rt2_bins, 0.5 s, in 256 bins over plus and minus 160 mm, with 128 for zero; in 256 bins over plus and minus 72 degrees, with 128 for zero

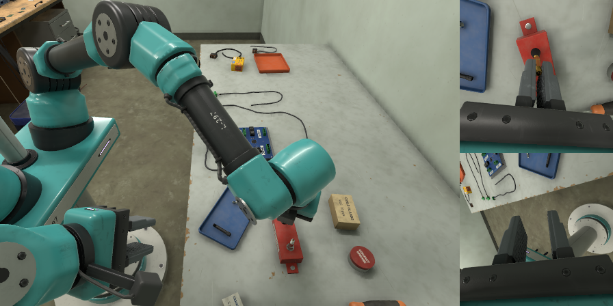R 476 -281 211, 34 63 -70, 2 -75 -67, 30. L 729 -132 89, 8 24 -97, 95 -30 1, 7. Camera 623 -451 565, -6 71 -70, 100 10 2

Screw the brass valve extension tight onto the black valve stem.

0 128 128 128 128 128 128 175 123 135 128 129 127 26 254
